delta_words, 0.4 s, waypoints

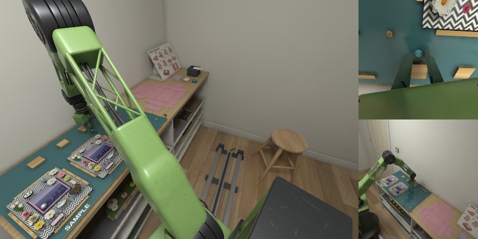R -538 639 695, 0 100 0, -14 0 -99, 31. Base. Camera 671, 0 63 78, 100 0 0

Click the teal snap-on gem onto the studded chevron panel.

R down 17 near 1 tipaway 0 B500500500
